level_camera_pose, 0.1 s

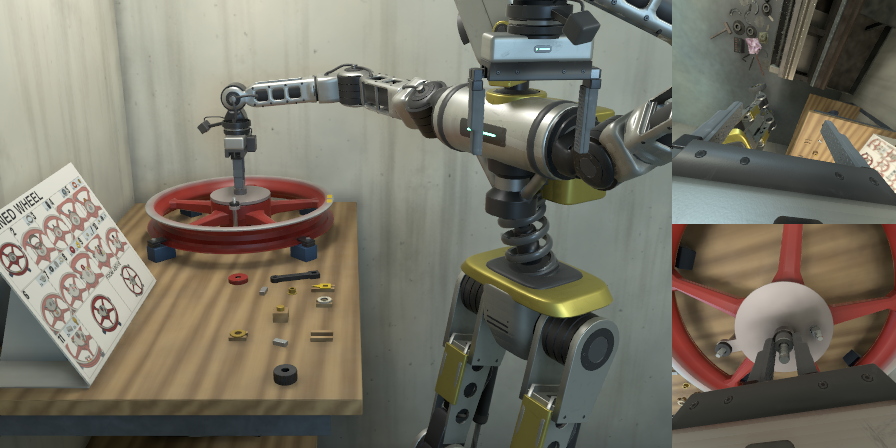R -243 478 1742, 0 100 0, 2 0 100, 25. L 218 183 820, 0 100 0, -100 0 -3, 110. Base. Camera 616, 0 32 95, 100 1 0
R439620685500600500502500600025 L554546455500600500400500497110 B500500500

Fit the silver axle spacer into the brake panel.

R439620686500600500502500600033
